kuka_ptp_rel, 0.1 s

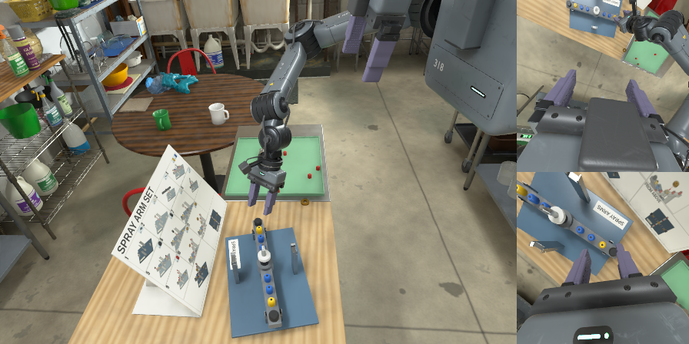R joints 66 37 -94 97 -51 -27 -85, 506 -103 1007, 30 24 -92, 69 -73 4, 47. L joints 150 25 -97 127 -62 43 -155, 306 25 1454, 15 -13 -98, 1 -99 13, 94. Torso joints 625. Base. Camera 538 587 1687, -4 -78 -63, -99 12 -8

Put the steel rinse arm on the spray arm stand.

R: PTP_REL {A1 0.21, A2 2.33, A3 -0.63, A4 -0.22, A5 0.11, A6 2.09, A7 -3.94}
